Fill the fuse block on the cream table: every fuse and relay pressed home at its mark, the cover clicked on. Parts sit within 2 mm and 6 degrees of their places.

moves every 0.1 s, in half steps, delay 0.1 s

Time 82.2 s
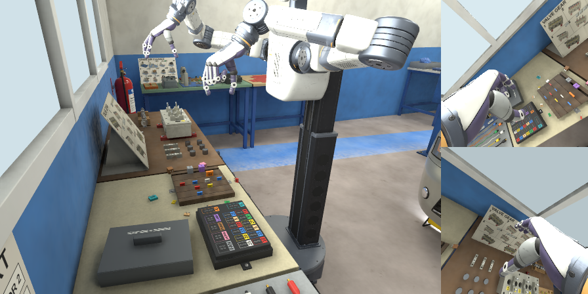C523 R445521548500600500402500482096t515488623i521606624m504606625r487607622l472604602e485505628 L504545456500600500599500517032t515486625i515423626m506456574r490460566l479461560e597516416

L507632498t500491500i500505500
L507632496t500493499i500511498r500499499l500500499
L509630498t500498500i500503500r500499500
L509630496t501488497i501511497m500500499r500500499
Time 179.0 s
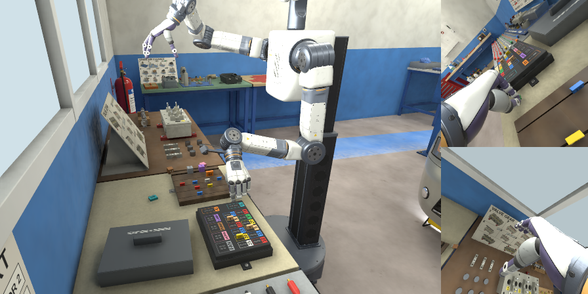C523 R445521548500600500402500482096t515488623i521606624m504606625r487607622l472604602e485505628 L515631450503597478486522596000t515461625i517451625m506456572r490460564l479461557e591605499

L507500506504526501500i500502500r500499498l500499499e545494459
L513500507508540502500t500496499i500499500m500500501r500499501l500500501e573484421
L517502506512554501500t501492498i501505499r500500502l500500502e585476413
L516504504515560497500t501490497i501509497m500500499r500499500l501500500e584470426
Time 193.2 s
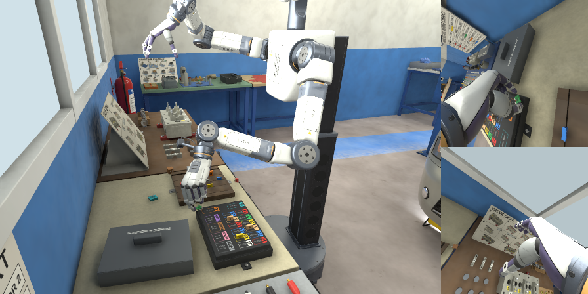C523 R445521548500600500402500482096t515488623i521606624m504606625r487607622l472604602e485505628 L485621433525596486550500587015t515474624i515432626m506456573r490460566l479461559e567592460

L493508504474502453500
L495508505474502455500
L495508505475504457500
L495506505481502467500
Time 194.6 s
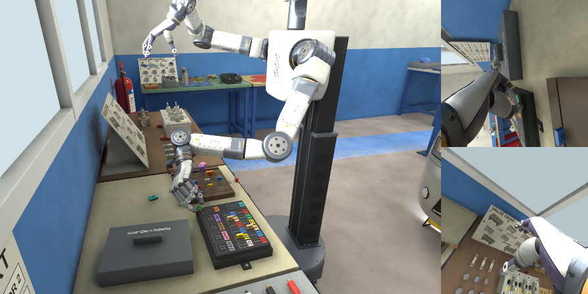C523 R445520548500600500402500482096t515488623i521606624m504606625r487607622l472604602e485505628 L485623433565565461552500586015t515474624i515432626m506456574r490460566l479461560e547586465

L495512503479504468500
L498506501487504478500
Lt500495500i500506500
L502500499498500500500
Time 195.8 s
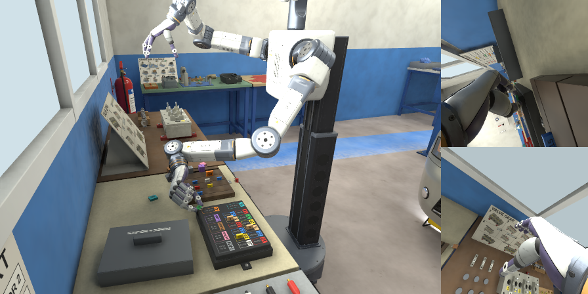C523 R445521548500600500402500482096t515488623i521606624m504606625r487607622l472604602e485505628 L485624433574547452554500584006t515469624i516440625m506456571r490460563l479461557e543585468

Lm500500497r500500497
Lm500500497r500500497l500500498
Lm500500497r500500497l500500498
hold
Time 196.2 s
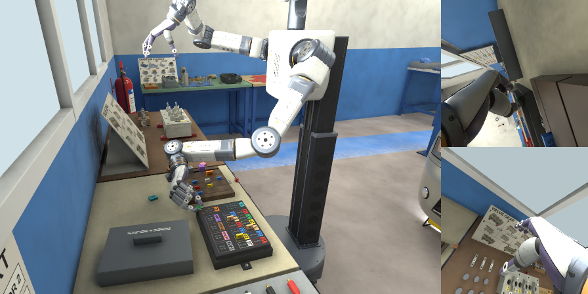C523 R445521548500600500402500482096t515488623i521606624m504606625r487607622l472604602e485505628 L485624434574547452554500584005t514468624i518440625m506456568r491460560l479460554e543585468

Lt504479493m500500497r499499498l500499498
L500498500
L500486500503502505500t505479492m500500497r500499499
L504470499507506512500
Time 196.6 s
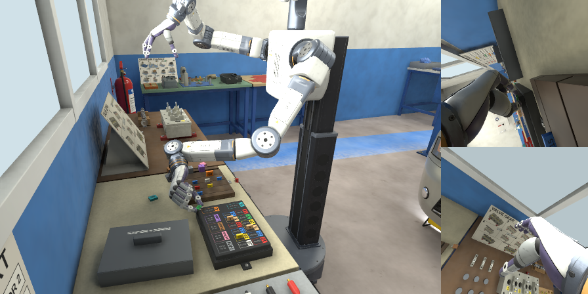C523 R445521548500600500402500482096t515488623i521606624m504606625r487607622l472604602e485505628 L485624434574547452554500584005t514468624i518440625m506456564r490459558l479459552e543585467

L516462494517514525500m500499499r500499499l500499499e562508449
L531460489526520537500e594510434
L545468484534526545500
L554476480538526546500t505480493r500499499
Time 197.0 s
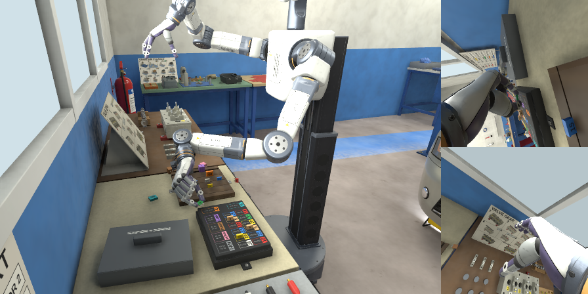C523 R445521548500600500402500482096t515488623i521606624m504606625r487607622l472604602e485505628 L488617432557567453563500577005t515468624i518440625m506455563r490459557l478458551e561587455

L559486477541528545500
L559492477543528543500
L559496477546528540500
L559496475548528538500
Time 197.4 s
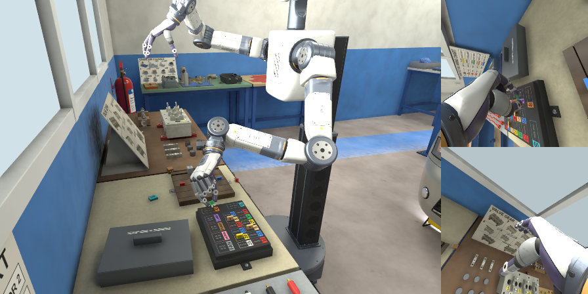C523 R445521548500600500402500482096t515488623i521606624m504606625r487607622l472604602e485505628 L499615428523592469578502563006t517468624i518440625m506455563r490458556l478458551e592584445

L557498475549528536500
L558498473551528535500
L558500473554528532500e603460508
L557502468557528530500e569492529
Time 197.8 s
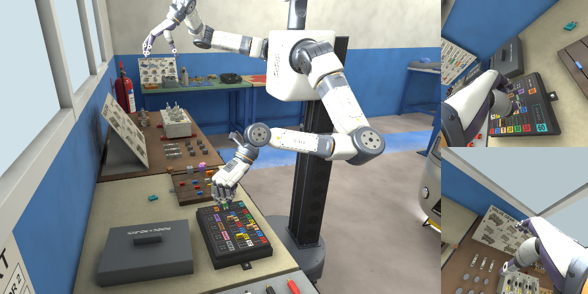C523 R445521548500600500402500482096t515488623i521606624m504606625r487607622l472604602e485505628 L509615425496600502589502546006t517468624i518440625m506455563r490458556l478458551e617574443

L553508469553526527500e536508529
L546514472550524522500e511510515
L529516482537518515500e497508505
L514518493520510509500e491508504
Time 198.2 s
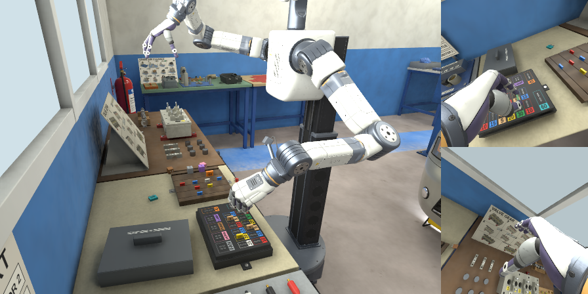C523 R445521548500600500402500482096t515488623i521606624m504606625r487607622l472604602e485505628 L519617420484591539595504530006t517468624i518440625m506455563r490458556l478458551e622576447

L504514501
L500510502502502500500
hold
L500502500
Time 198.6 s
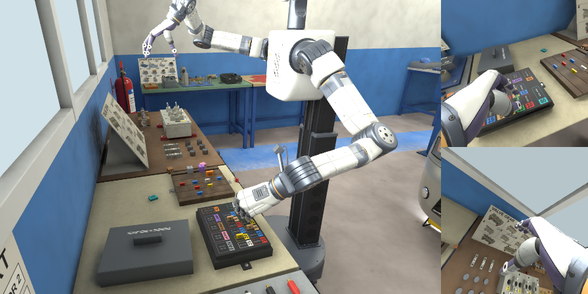C523 R445521548500600500402500482096t515488623i521606624m504606625r487607622l472604602e485505628 L520619420483588545596505527006t517468624i518440625m506455563r490458556l478458551e621577447

hold
hold
hold
L502504499502494500500
L505508497502492499500
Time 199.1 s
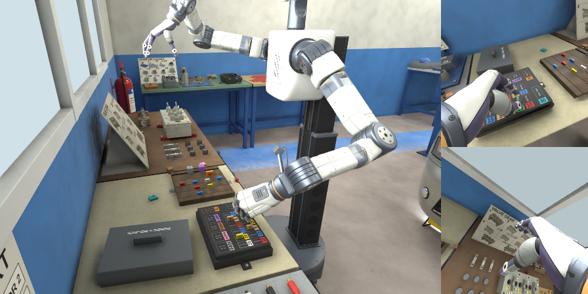C523 R445521548500600500402500482096t515488623i521606624m504606625r487607622l472604602e485505628 L520619420482588545596505529006t517468624i518440625m506455563r490458556l478458551e621577447

L505508497502494499500
L502506499
L500506500
hold
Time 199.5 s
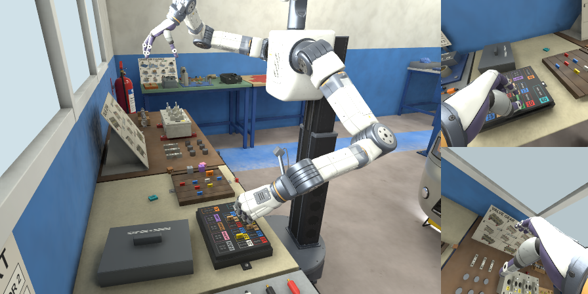C523 R445521548500600500402500482096t515488623i521606624m504606625r487607622l472604602e485505628 L521620419481587545595504531006t517468624i518440625m506455563r490458556l478458551e621577448

hold
hold
L502502500500500502500t504469486i504530485r499499500
L502504500t505460479i506538477
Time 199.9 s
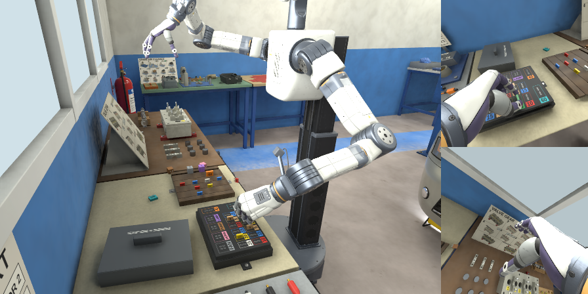C523 R445521548500600500402500482096t515488623i521606624m504606625r487607622l472604602e485505628 L521621419481587545595505531005t517468624i517440625m506455563r490458556l478458551e621578448

L500506500500500498500t506459478i507539477
L498508500502500492500
L498508500502500492500t505460478
L500508500500500498500
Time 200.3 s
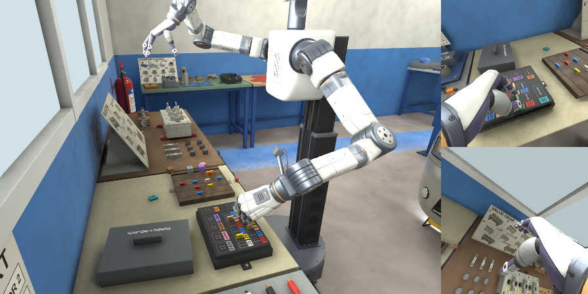C523 R445520548500600500402500482096t515488623i521606624m504606625r487607622l472604602e485505628 L521621419483588545595502531004t519466623i516440625m506455563r490457556l478458551e621577447

L507510504497498514500t503461479i509540476
L515512506492498525500
L513512505493498521500
L505512503499500506500t501465482i510544474
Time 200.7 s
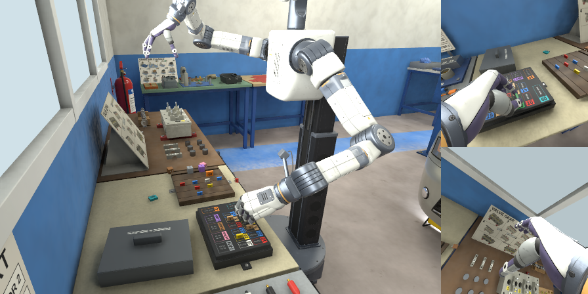C523 R445521548500600500402500482096t515488623i521606624m504606625r487607622l472604602e485505628 L522621420472586542594515531002t520462622i515436626m506455563r490457556l478458551e623581454

L494510499506500485500t500468483i510546472
L489510495509500471500
L491512496506500477500
L498510500502500492500
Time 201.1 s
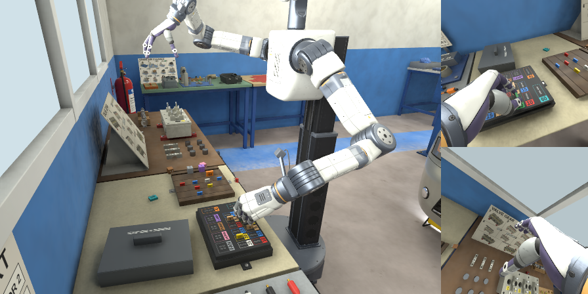C523 R445521548500600500402500482096t515488623i521606624m504606625r487607622l472604602e485505628 L521622419483588545595503531001t520462622i515437625m506455563r490457556l478458551e621577448

L507510504497500512500
L515510508494500525500
L513510505493498521500t499468483
L507512504499500506500
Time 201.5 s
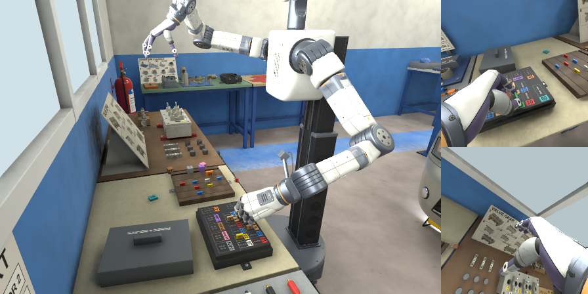C523 R445521548500600500402500482096t515488623i521606624m504606625r487607622l472604602e485505628 L522622420472586542594515531002t519462622i515436625m506455563r490457556l478458551e623581454

L496512501505500487500
L488510497508500473500t499469483i510547472
L490510498506500477500
L496512499502500492500
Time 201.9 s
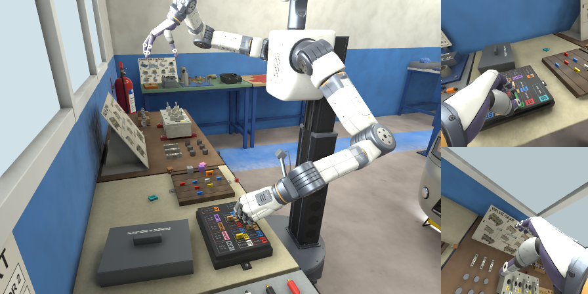C523 R445520548500600500402500482096t515488623i521606624m504606625r487607622l472604602e485505628 L521622420482587545595503531002t519463622i515436625m506455563r490457556l478458551e621578448

L506512501497500512500
L512512503492500525500
L511512505493498519500
L505512503499498506500
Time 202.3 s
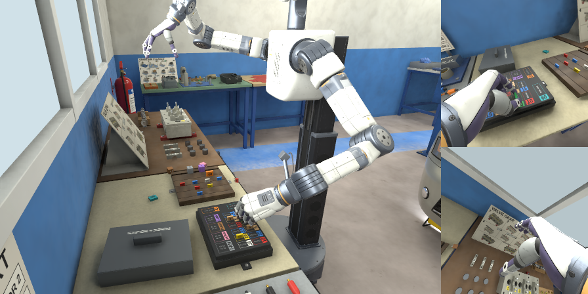C523 R445521548500600500402500482096t515488623i521606624m504606625r487607622l472604602e485505628 L522622420472586542594515531002t517462622i515435625m506455563r490457556l478458551e623581454

L496512501505500487500t500469484
L490512498508502475500
L492512498505500479500
hold
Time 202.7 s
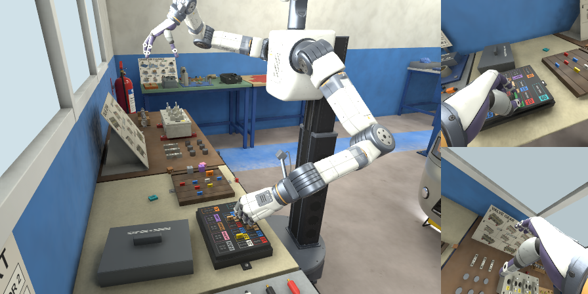C523 R445520548500600500402500482096t515488623i521606624m504606625r487607622l472604602e485505628 L521622420481587545595504531003t517463623i515436625m506455563r490457556l478458551e621578449

L502512500499500504500t500467483
L506512501497500514500
L504508501498500508500
L500502500500500498500
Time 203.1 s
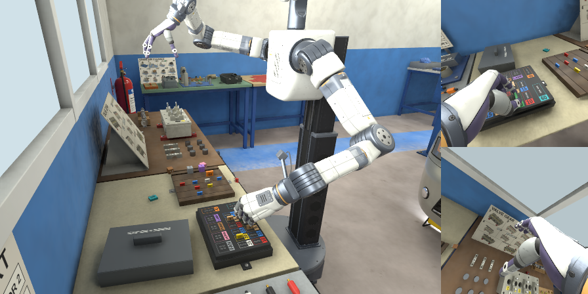C523 R445520549500600500402500482096t515488623i521606624m504606625r487607622l472604602e485505628 L521622420477587544594510531003t516463623i515436625m506455563r490457556l478458551e622580451

hold
L498504500
hold
hold
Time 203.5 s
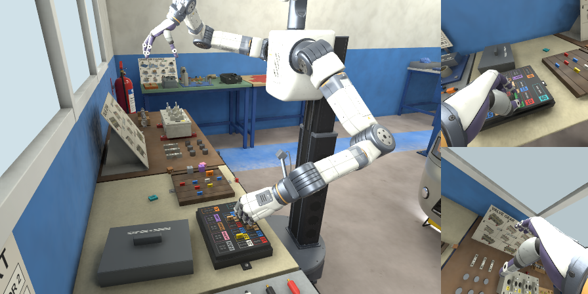C523 R445520548500600500402500482096t515488623i521606624m504606625r487607622l472604602e485505628 L521622420478587544595508531003t516463623i515436625m506455563r490457556l478458551e622579450

hold
L500500500
hold
L499502498
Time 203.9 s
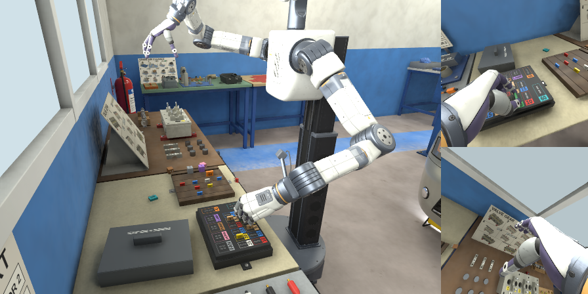C523 R445521548500600500402500482096t515488623i521606624m504606625r487607622l472604602e485505628 L521622420478587544595508531003t516463623i515436625m506455563r490457556l478458551e622579451

hold
L500500500
hold
hold
